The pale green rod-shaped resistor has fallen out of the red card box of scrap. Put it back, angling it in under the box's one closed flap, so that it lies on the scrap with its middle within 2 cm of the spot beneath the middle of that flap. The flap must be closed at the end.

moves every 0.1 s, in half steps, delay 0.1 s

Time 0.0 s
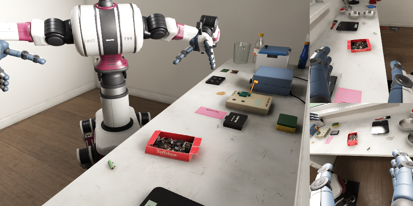C525 R400550421582554481468516407126t500425645i523574647m500574647r477574647e305529495 L538561478464552422412508546126t500576645i523426647m500426647r477426647e575559596

hold
Li500498499r500498499
Li500490495r500490495
Li500486493r500486493
Li500480489r500480489
Li500485491r500485491
Li500487491r500487491
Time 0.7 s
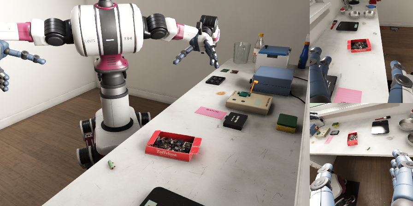C525 R400550421582554481468516407126t500425645i523574647m500574647r477574647e305529495 L538561478464552422412508546126t500576645i523409638m500426647r477409638e575559596

Li500491493r500491493
hold
Lt500499500m500501500
L489502487504498500500t500491500m500509500
L470506466508494501500t500488500m500512500
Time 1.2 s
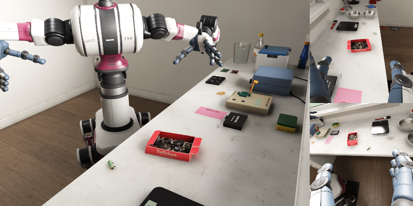C525 R400550421582554481468516407126t500425645i523574647m500574647r477574647e305529495 L538561478464552422411508546126t500575645i523398630m500427647r477398630e575559596

L452510443514490499500t500489500m500511500
L440514432516488499500t500491499m500511499
L433516426516486499500t500493500m500511500
L429518425516486501500t500494500m500511500
L427520423516484501500t500494500m500512500
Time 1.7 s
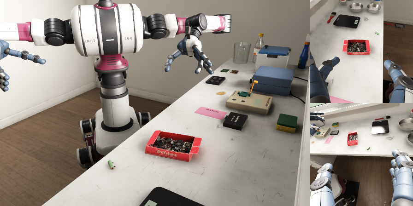C525 R400549421582554481468516407126t500425645i523574647m500574647r477574647e305529495 L524564462472562427407503538097t500560645i523398630m500446647r477398630e585537574

L427522425514484503500t500493499m500512500
L425524425514484503500t500492499m500512500
L424524427512484503500t500492499m500512500
L424526427512484503500t500491500m500512500
L424528429512482505500t500491500m500512500
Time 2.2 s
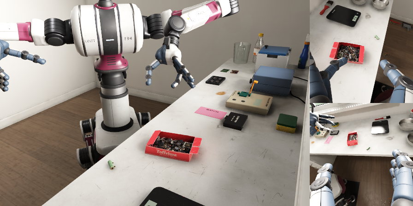C525 R400550421582554481468516407126t500425645i523574647m500574647r477574647e305529496 L505571443480571432403496524070t500550645i523398630m500463647r477398630e579511533

L424530429512482505500t500490500m500512500
L424534431512482503500t500491500m500505500
L424536431512480503500t500489500m500505500e424532395
L426538431510480503500t500488500m500504500e432574402
L428544433512478503500t500488500e432598410
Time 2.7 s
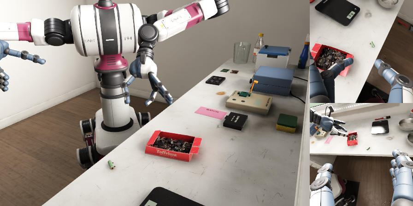C525 R399550421582554481468516407126t500425645i523574647m500574647r477574647e305528496 L485579424489578438401491507045t500537645i523398630m500475647r477398630e559509501

L430548433512476503500t500488500e423604419
L432552438512474501500t500496499m500508498e412602428
L436558440514470499500t500488496i500503502m500520492r500503502e400598440
L445564446516468497500t500497499i500500499m500503499r500500499e395590451
L457566455516468493500t500491498i500501501m500507497r500501501e394576465
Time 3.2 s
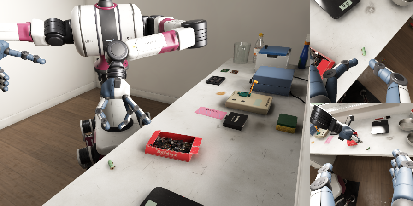C525 R400549421582554481468516407126t500425645i523574647m500574647r477574647e305529495 L467593408502585447402491483017t500523643i523400631m500489643r477400631e537534480

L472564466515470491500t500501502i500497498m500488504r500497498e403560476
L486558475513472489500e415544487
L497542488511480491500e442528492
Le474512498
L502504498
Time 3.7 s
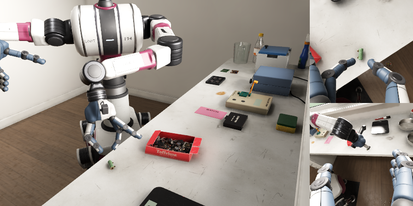C525 R399550421582554481468516407126t500425645i523574647m500574647r477574647e305529495 L462607402518590461408502461027t500523645i523398630m500479646r477398630e513549474

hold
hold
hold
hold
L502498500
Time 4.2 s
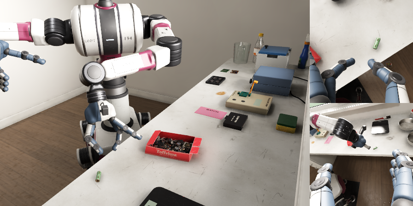C525 R400550421582554481468516407126t500425645i523574647m500574647r477574647e305528496 L462607401519590460408502461027t500523645i523398630m500479646r477398630e513549474

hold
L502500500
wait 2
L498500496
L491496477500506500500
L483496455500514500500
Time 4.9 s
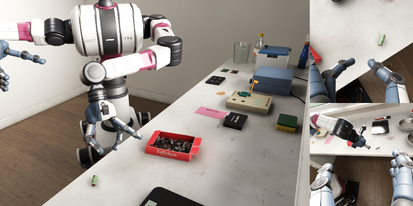C525 R400550421582554481468516407126t500425645i523574647m500574647r477574647e305528496 L462607401519590460408502461027t500523645i523398630m500479646r477398630e513549474

L476500438500524500500
L474510432500532500500
L480524441498534500500
L487536455498532500500
L494538472498520500500
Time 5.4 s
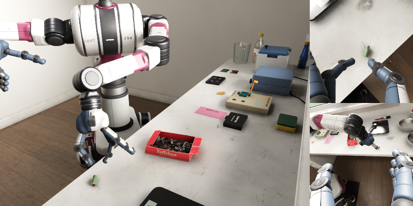C525 R400550421582554481468516407126t500425645i523574647m500574647r477574647e305528496 L457609387510590458402502481027t500523645i523398630m500478646r477398630e500548473

L497532484
L498520494
hold
hold
hold
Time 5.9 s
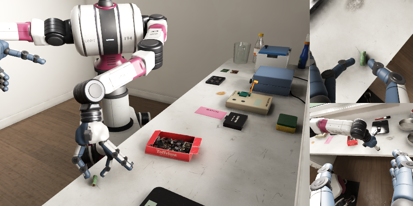C525 R400550421582554481468516407126t500425645i523574647m500574647r477574647e305528496 L456615382506590457401502490027t500523645i523398630m500478646r477398630e495552474

hold
hold
L498500500
hold
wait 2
L514500503
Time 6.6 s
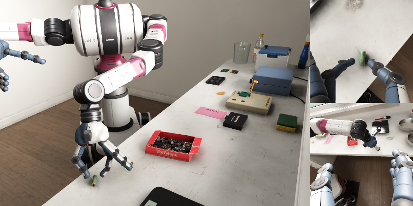C525 R400550421582554481468516407126t500425645i523574647m500574647r477574647e305528496 L456615382506590457401502490027t500523645i523398630m500478646r477398630e495552474

L528500504e538508498
L540500505
L542502505
L536498502
L524496502
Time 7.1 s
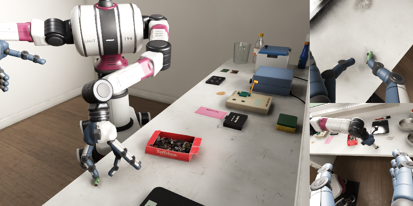C525 R400550421582554481468516407126t500425645i523574647m500574647r477574647e305529496 L463615383506590456401502490027t500523645i523398630m500478646r477398630e504552474

L508490501
L492482499
L478478499
L470480498
L470488498
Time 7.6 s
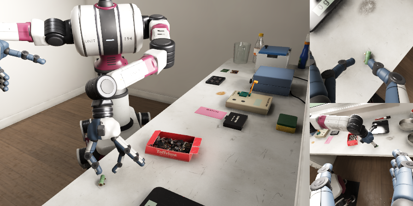C525 R400549421582554481468516407126t500425645i523574647m500574647r477574647e305529495 L464612383506590456401502490027t500523645i523398630m500478646r477398630e506550473

L478492497
L486496499
hold
hold
hold
